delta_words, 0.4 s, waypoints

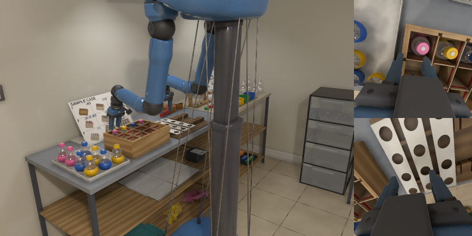R -92 590 1948, 0 100 0, 74 0 68, 68. L -380 583 1630, -21 96 16, 61 0 79, 41. Base. Camera 740, -1 32 95, 100 3 0

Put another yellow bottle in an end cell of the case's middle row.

R near 1 tipaway 0 L right 36 down 1 near 152 tipaway 0 open 3 B500500500
